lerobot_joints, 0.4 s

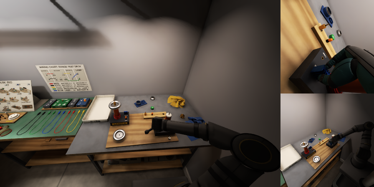R joints 76 49 97 135 -101 63 70, 442 0 931, 3 -30 -95, 100 0 3, 3, tips 12 28 104, 13 51 105, 5 38 53. Torso joints 522. Base. Head -3 34. Camera 26 153 1512, 83 -5 -56, -6 -100 0
{"j1.pos": 75.8, "j2.pos": 48.9, "j3.pos": 97.1, "j4.pos": 135.5, "j5.pos": -101.3, "j6.pos": 63.1, "j7.pos": 69.7, "grip.pos": 4, "thumb_x.pos": 12.3, "thumb_y.pos": 28.2, "thumb_z.pos": 103.9, "index_x.pos": 13.0, "index_y.pos": 50.7, "index_z.pos": 104.9, "middle_x.pos": 5.3, "middle_y.pos": 37.6, "middle_z.pos": 53.2, "t1.pos": 521.6, "forward.pos": 0.0, "left.pos": 0.0, "turn_left.pos": 0.0, "pan.pos": -3.4, "tilt.pos": 34.3}

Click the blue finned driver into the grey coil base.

{"j1.pos": 75.6, "j2.pos": 49.0, "j3.pos": 96.1, "j4.pos": 135.6, "j5.pos": -101.9, "j6.pos": 62.7, "j7.pos": 70.1, "grip.pos": 0, "thumb_x.pos": 17.4, "thumb_y.pos": 46.9, "thumb_z.pos": 97.0, "index_x.pos": 16.1, "index_y.pos": 32.3, "index_z.pos": 97.4, "middle_x.pos": 5.2, "middle_y.pos": 37.6, "middle_z.pos": 53.4, "t1.pos": 521.0, "forward.pos": 0.1, "left.pos": -0.3, "turn_left.pos": 0.0, "pan.pos": -3.5, "tilt.pos": 34.3}
